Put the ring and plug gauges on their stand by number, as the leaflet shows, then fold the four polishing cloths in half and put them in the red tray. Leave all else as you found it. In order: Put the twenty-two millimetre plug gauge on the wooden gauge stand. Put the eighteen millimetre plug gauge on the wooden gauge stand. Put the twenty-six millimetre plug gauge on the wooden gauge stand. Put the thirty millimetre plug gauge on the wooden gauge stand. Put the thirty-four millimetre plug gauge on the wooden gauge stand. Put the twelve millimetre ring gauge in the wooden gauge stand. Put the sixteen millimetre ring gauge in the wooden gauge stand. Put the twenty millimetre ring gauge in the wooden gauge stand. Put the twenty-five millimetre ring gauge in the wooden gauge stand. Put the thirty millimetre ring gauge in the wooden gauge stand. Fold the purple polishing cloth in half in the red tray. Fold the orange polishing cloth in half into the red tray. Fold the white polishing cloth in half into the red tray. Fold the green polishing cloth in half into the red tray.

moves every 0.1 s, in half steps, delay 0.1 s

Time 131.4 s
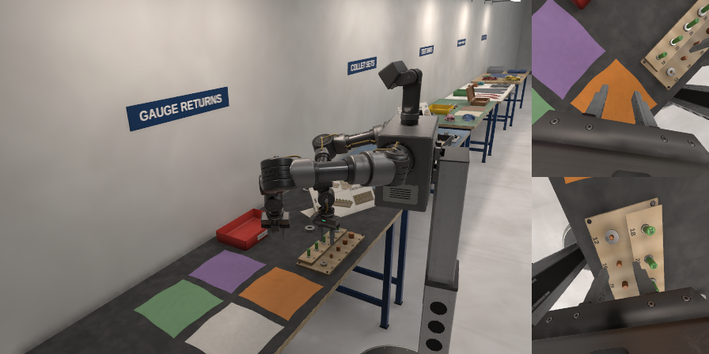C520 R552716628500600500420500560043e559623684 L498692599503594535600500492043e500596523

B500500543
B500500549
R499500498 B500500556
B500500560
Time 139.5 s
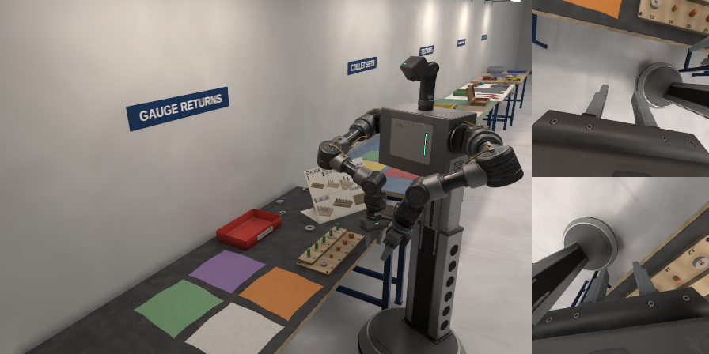C520 R601716618500600500406500467043e559623654 L596692557474594522563500578043e661596516

R469498531
R456496542
R443496555
R434494564
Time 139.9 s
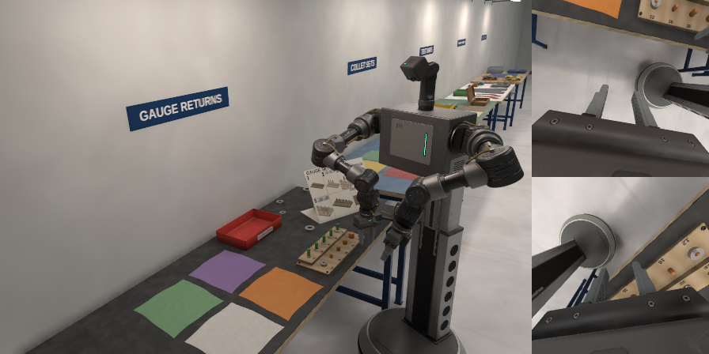C520 R594716625500600500406500467043e553622660 L596692557474594522563500578043e661596516

R429494569
R427494570e450478583
R431496568
R431496568
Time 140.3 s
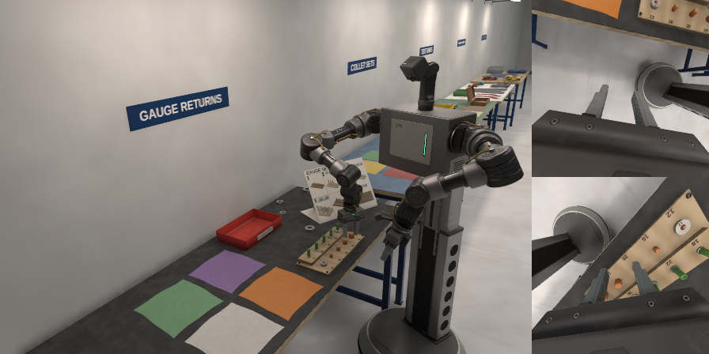C520 R579715640500600500406500467043e542619676 L596692557474594522563500578043e661596516

R429494569
R431494568
R430496570
R432496570e481480592
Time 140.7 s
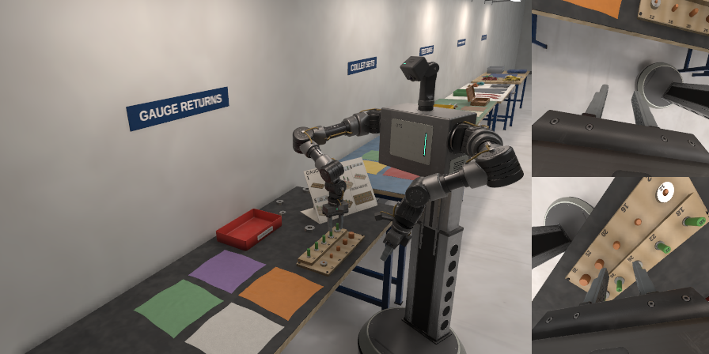C520 R562714656500600500406500467043e534615701 L596692557474594522563500578043e661596516

R432496570e486476589
R432496570500502500503
R433498571500510500500
R435500572500518500503
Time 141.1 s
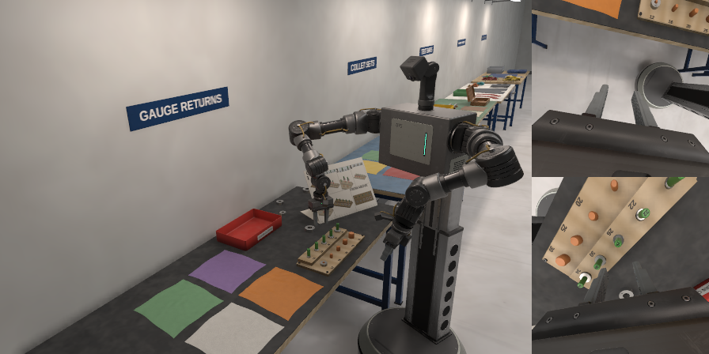C520 R550713669501600500405501468046e532612715 L596692557474594522563500578043e661595516

R437500576500522500500
R440502577500524500500
R440502577501526502500e512492574
R440502577501526502505e514488569
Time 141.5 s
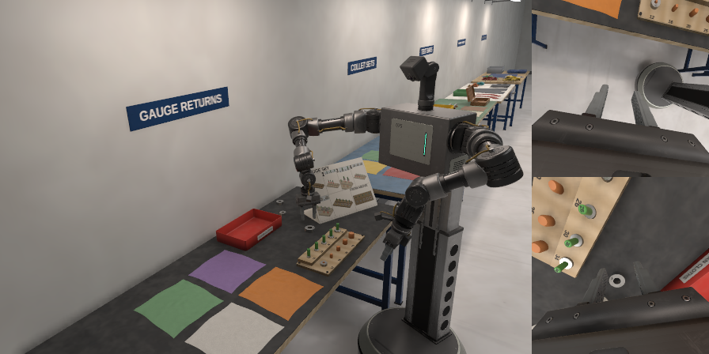C520 R537713685501600500401501484047e533611734 L596692557474594522563500578043e661595516

R440502577500526500500e517494565
R441504578500526500500e518498558
R441504578500526500500e518494554
R441504578500526500504
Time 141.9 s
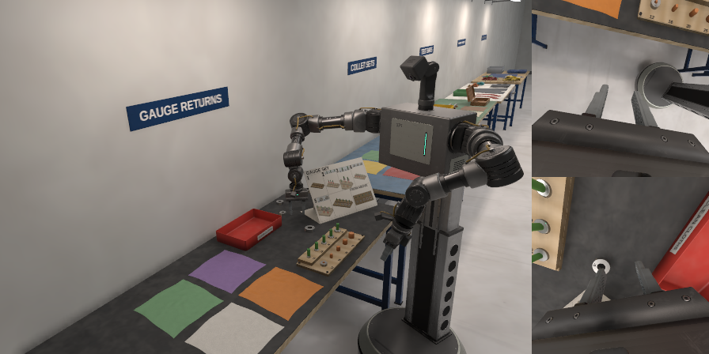C520 R524714701501600500400501503052e537609747 L596692557474594522563500578043e661595516

R440502577501526502500
R439500575501526502500
R442504578500526500500
R445506579500526500504
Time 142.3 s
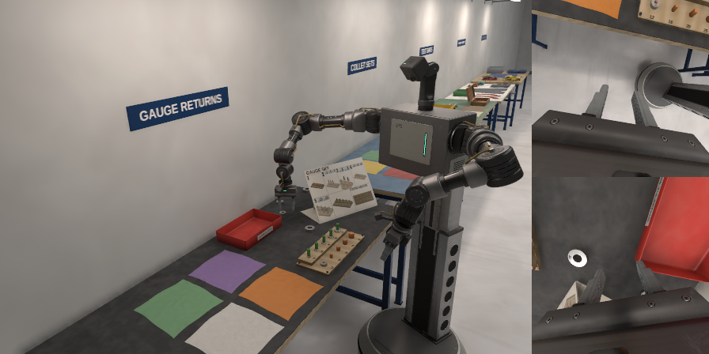C520 R511715717500600500402500522056e540609756 L596692557474594521563500578043e661596516

R457510579501526502500
R467516581501522502500e514504524
R483522582501516502500e516508528
R496528582500512500500e520510530
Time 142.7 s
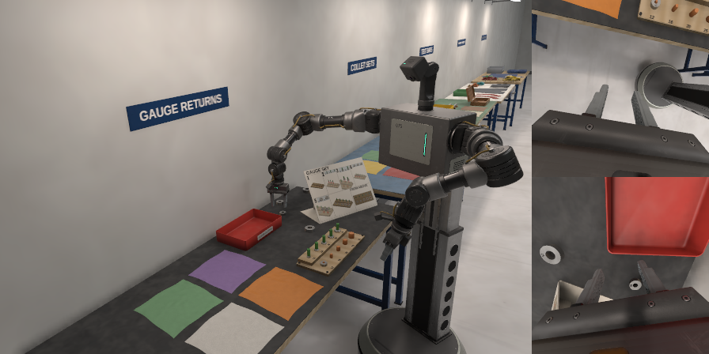C520 R503717734500600500408500538060e543611762 L596692557474594521563500578043e661596516

R511534581500508500500e521514534
R516534577500508500500e523512533
R518530567501506502500
R512524552501504502500
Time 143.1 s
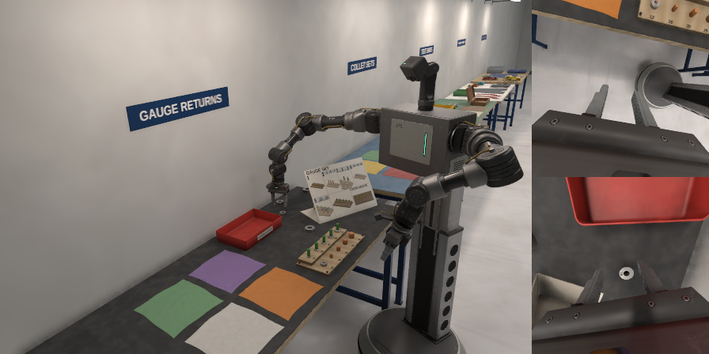C520 R505724751500600500410500544060e547613768 L596692557474594521563500578043e661596516

R510518538500504500500
R507512523
R504504512
hold
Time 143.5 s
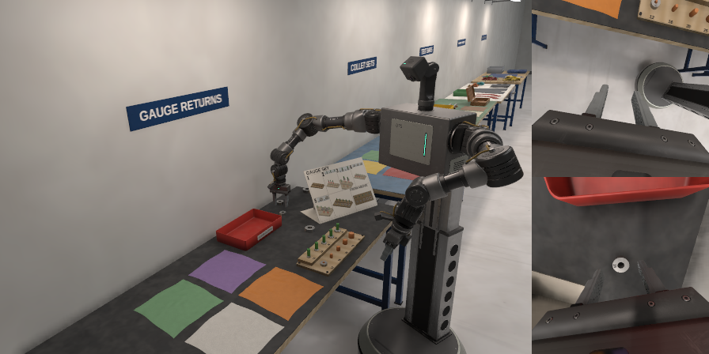C520 R507728758500600500411500546060e549615772 L596692557474594521563500578043e661596516

R500500500
hold
R500500500
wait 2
R500504500
R503510501500500500497
R504516503
